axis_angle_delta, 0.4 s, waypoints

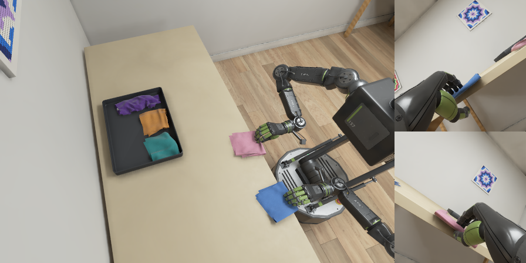R 462 -173 787, 82 0 -57, 57 -2 82, 7, tips 15 35 125, 21 56 126, 4 57 126, -12 55 122, -28 57 110. L 462 123 767, 83 -6 -56, -56 4 -83, 47, tips 15 -16 124, 21 -78 125, 4 -78 125, -13 -77 122, -27 -79 109. Base. Camera 959 274 1835, -18 -49 -85, -94 34 0

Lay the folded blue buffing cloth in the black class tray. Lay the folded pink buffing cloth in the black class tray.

right position: 0.0 0.0 0.0; gripper: 0.0; thumb: 0.0 0.3 0.0; index: 0.0 -0.9 -0.1; middle: 0.0 -1.0 -0.1; ring: 0.0 -0.8 -0.1; little: 0.0 -0.8 0.0
left position: -0.7 0.0 -0.1; gripper: 4.6; thumb: 0.0 0.0 0.0; index: -0.1 0.2 0.0; middle: 0.1 0.2 0.0; ring: 0.0 0.0 0.0; little: 0.0 0.0 0.0
